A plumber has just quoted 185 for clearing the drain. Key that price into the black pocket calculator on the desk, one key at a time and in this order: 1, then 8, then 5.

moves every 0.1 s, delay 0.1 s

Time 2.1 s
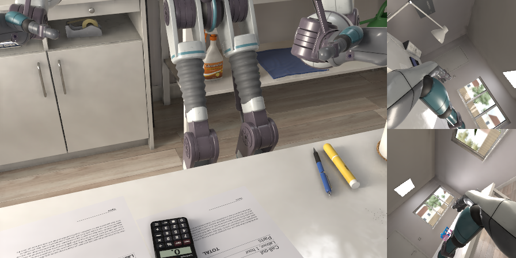C535 R416582447568494427427484433119t521486652i530630654m506630655e407538601 L574571402463483409407511536119t521513652i530370654m506370654e615618559

hold
Lt509496502i500496498m500499500
Lt546468501i502482492m500489498
Lt571431484i504471484m500472494
Lt561401459i506465476m500458485
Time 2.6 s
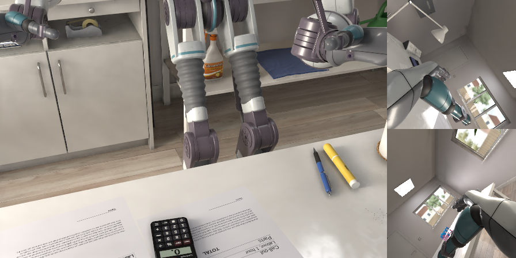C535 R416582447568494427427484433119t521486652i530630654m506630655e407538601 L574571402463483409407511536115t553496655i531358649m506363654e615618558

Lt512395443i506469473m501456476
Lt478424455i504480481m501471479
Lt476464479i501494494m500489490
Lt488491496i498503503m500501500
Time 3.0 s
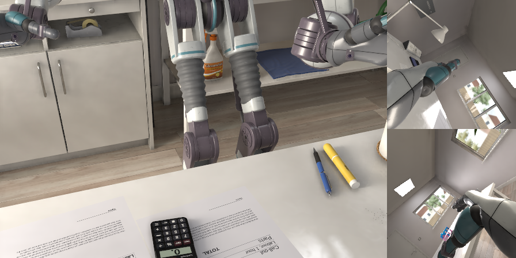C535 R416582447568494427427484433119t521486652i530630654m506630655e407538601 L574571402463483409407511536039t583379595i537326624m506313629e615618559

Lt497510509i491531523m499528518
Lt491527515i488571533m499591520
Lt478543513i493595522m501621478
R500500500 Lt464552500i498572505m503593444
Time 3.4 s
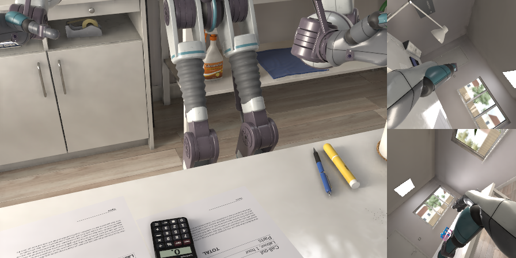C535 R416582447568494427427484433119t521486652i530630654m506630655e407538601 L574571402463483409407511536000t570393608i526380656m505380654e615618558

Lt467542492i500538496m502538447
Lt477527492
Li500503499m501501494
Lt497502498i501504499
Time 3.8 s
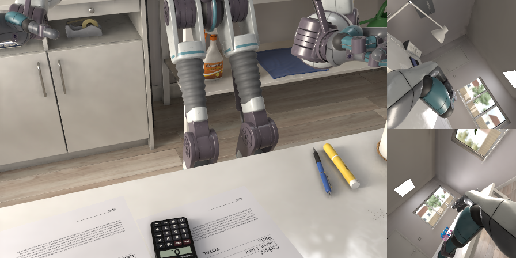C535 R416582447568494427427484433119t521486652i530630654m506630655e407538601 L574571402463483409407511536000t533442602i525434655m508445594e615618559

L495501497501501497500t498502498i501506499m500500499
L487503494502502493500i501506499
L478505489503503489500i500503499
L471508485504504484500
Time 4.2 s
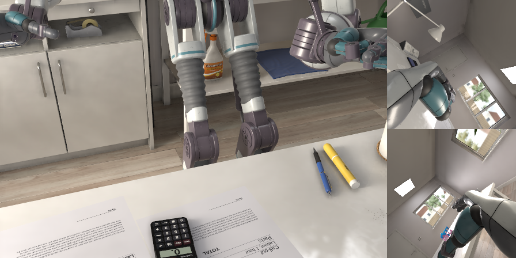C535 R416581447568494427427484433119t521486652i530630654m506630655e407538601 L571572401460487409409516537000t530445600i526441654m508446593e616618557

L466510483506505481500
L465510482506505481500
L465511482506505481500
L465512483506506481500
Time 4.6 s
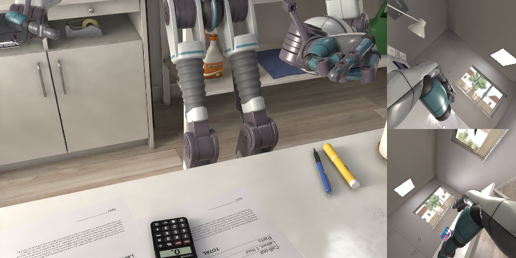C535 R416582447568494427427484433119t521486652i530630654m506630655e407538601 L557577394454505411418535545000t530445600i526440654m508445593e618618547

L465514483506506480500
L466515483506506480500
L466515483506506481500
L466515483506506481500
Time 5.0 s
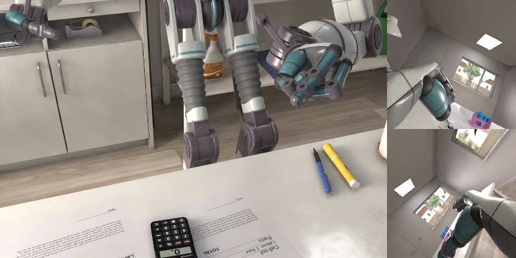C535 R416582447568494427427484433119t521486652i530630654m506630655e407538601 L542583387452525416434552554000t530445600i526440654m508445593e621617533

L465516483506505480500
L466517483506505480500
L466519484507506481500
L467520484507506481500
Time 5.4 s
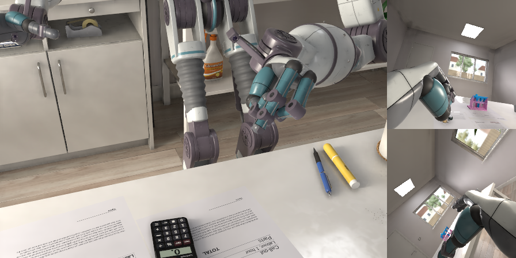C535 R416582447568494427427484433119t521486652i530630654m506630655e407538601 L528591380456544422453563562000t530445600i526440654m508445593e622613517

L467520484506506481500
L467521484506505480500
L468523484506505480500
L468523485507506481500
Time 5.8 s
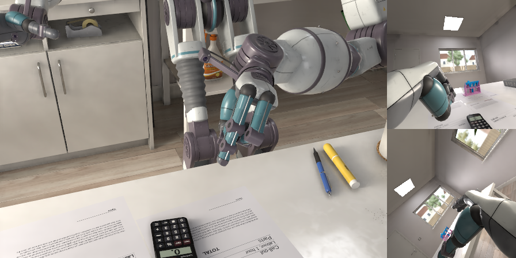C535 R416582447568494427427484433119t521486652i530630654m506630655e407538601 L514600374465561429477568570000t530445600i526440654m508445593e619609501

L472524486506505482500
L475522487506505483500
L479520490505504486500
L485514493504503490500
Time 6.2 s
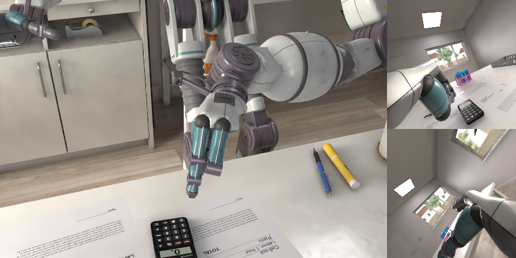C535 R416582447568494427427484433119t521486652i530630654m506630655e407538601 L503610368478574436499565576000t530445600i526440654m508445593e614603486

L491510497503502494500
L497503498
hold
hold
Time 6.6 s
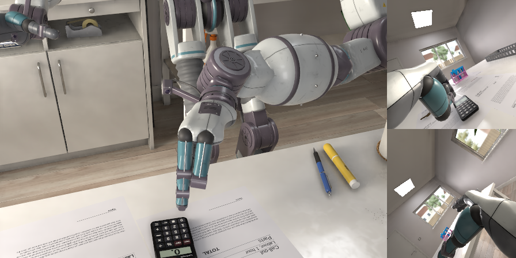C535 R416582447568494427427484433119t521486652i530630654m506630655e407538601 L500614367482577439505563578000t530445600i526440654m508445593e611600481

L500501501
L500510502
L500520504
L501524505
L501521504
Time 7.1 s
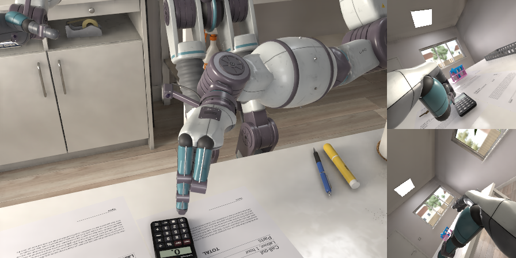C535 R416582447568494427427484433119t521486652i530630654m506630655e407538601 L500618368482577439505562578000t530445600i526440654m508445593e610602483

L501516502
L500511501
L500506500
L500505500
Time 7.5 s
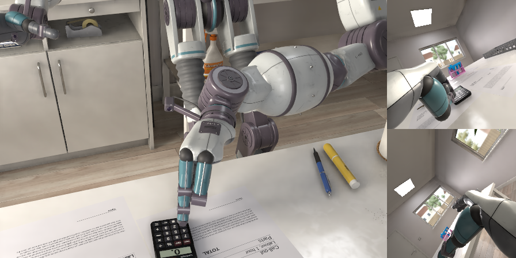C535 R416582447568494427427484433119t521486652i530630654m506630655e407538601 L500625369482577439505562578000t530445600i526440654m508445593e610604485

hold
hold
hold
L500496499
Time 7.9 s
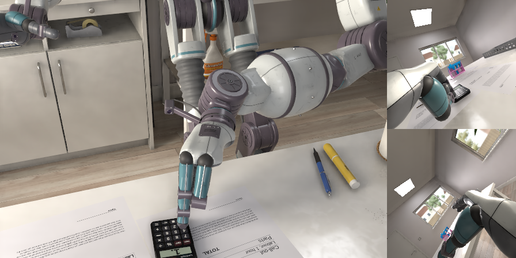C535 R416582447568494427427484433119t521486652i530630654m506630655e407538601 L500626369482577439505562578000t530445600i526440654m508445593e610604486

L499492498i500501500
L497491493
L496494488
L495498485i500501500
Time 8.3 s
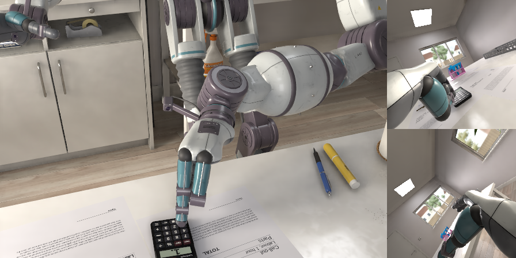C535 R416581447568494427427484433119t521486652i530630654m506630655e407538601 L499623367482577439505563578000t530445600i526440654m508445593e609603484

L495502487
L497505492
L499506497
L500506500
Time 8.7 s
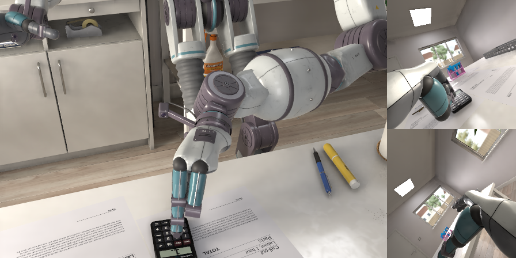C535 R416582447568494427427484433119t521486652i530630654m506630655e407538601 L498624362482577439505562578000t530445600i526440654m508445593e606602481

L500505501i500501500
L500503500
L500502500
hold
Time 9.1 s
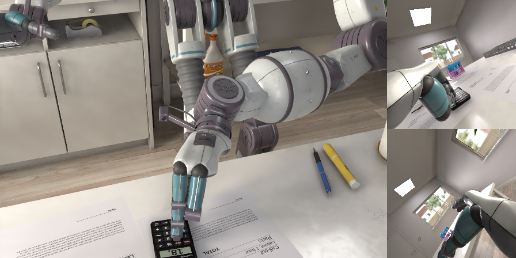C535 R416582447568494427427484433119t521486652i530630654m506630655e407538601 L498626362482577439505562578000t530445600i526440654m508445593e606602482

hold
L500496500
L500492501
L499491503
L499494505i500501500
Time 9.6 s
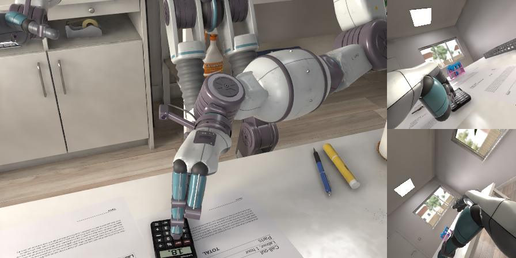C535 R416582447568494427427484433119t521486652i530630654m506630655e407538601 L498625363482577439505562578000t530446600i526440654m508445593e606602482

L499498506i500501500
L499501506i500501500
L499505504i500501500
L499507501i500501500
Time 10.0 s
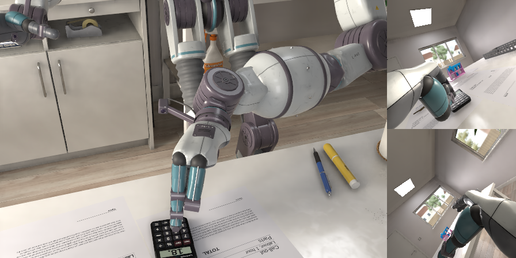C535 R416582447568494427427484433119t521486652i530630654m506630655e407538601 L498623365482577439505562578000t530446600i526440654m508445593e607603482

L500507500
L500505500
L500503500
hold
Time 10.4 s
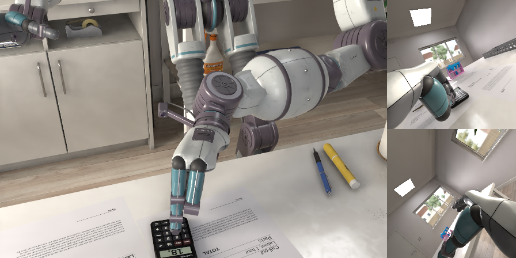C535 R416582447568494427427484433119t521486652i530630654m506630655e407538601 L497626365482577439505562578000t530445600i526441654m508445593e606603483

hold
L500495500
L500487500
L501477501i500501500
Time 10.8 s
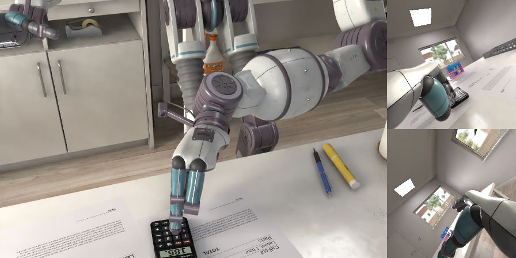C535 R416582447568494427427484433119t521486652i530630654m506630655e407538601 L497625365482577439505562578000t530445600i526441654m508445593e606603483

L502469504
L504461511i500501500e512492493
L505456519i500501500e515492494
L508457527
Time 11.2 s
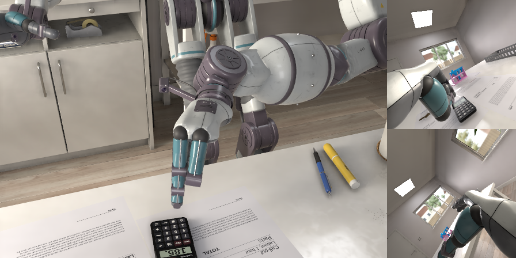C535 R416582447568494427427484433119t521486652i530630654m506630655e407538601 L498611368482577439505563578000t530445600i526440654m508445593e609601481

L509461531
L509470528
L506480522
L503491512
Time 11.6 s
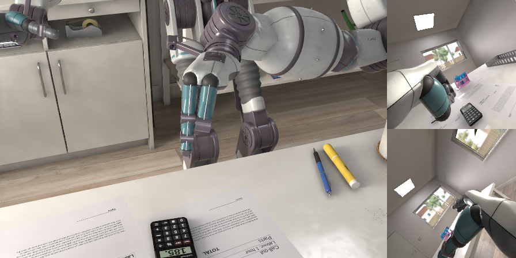C535 R416581447568493427427484433119t521486652i530630654m506630655e407538601 L502596380481577439505563578000t530446600i526440654m508445593e616599482

L501497504
hold
L500500500
Li500499500
Lt499499509i499490503m500500505
Lt497509534i498474505m499498524
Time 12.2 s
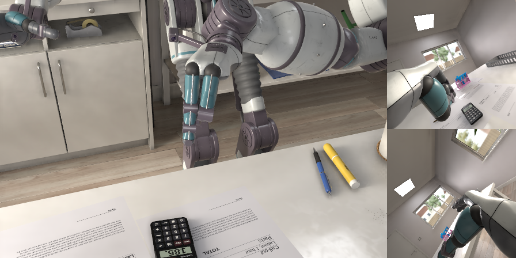C535 R416581447568494427427484433119t521486652i530630654m506630655e407538601 L502595382482577439505562578000t530446600i526440654m508446593e617599482

Lt494537552i501446503m498473550
Lt493565540i503441497m498434552
Lt495557517i505458495m499437533
Lt498531500i504480495m500459509
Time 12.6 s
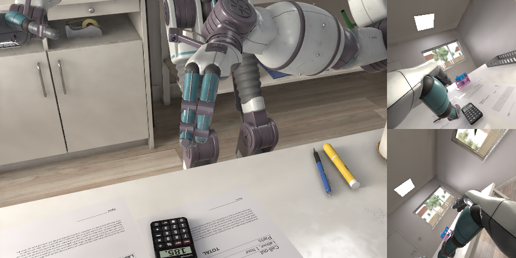C535 R416582447568494427427484433119t521486652i530630654m506630655e407538601 L502595382482577439505562578081t523493655i527383657m506402652e617599482

Lt499511497m500480500
hold
hold
Lt500501500
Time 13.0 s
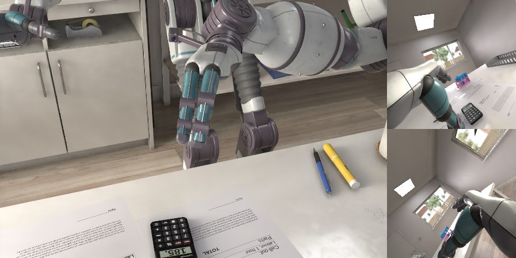C535 R416582447568494427427484433119t521486652i530630654m506630655e407538601 L502595382482577439505562578119t521513652i530376655m506371654e617599482

hold
hold
hold
hold
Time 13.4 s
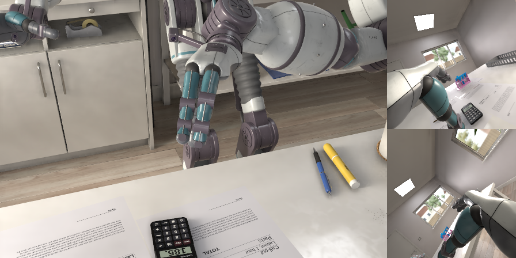C535 R416582447568494427427484433119t521486652i530630654m506630655e407538601 L502595382482577439505562578119t521514652i530376655m506370654e617599482

hold
hold
hold
hold
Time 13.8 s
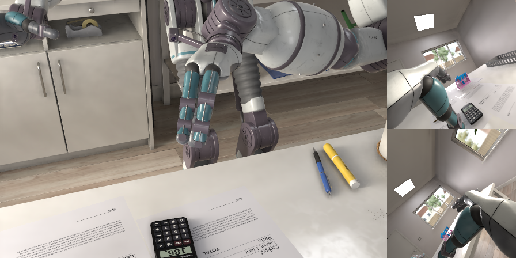C535 R416582447568494427427484433119t521486652i530630654m506630655e407538601 L502595382482577439505562578119t521513652i530376655m506370654e617599482

done
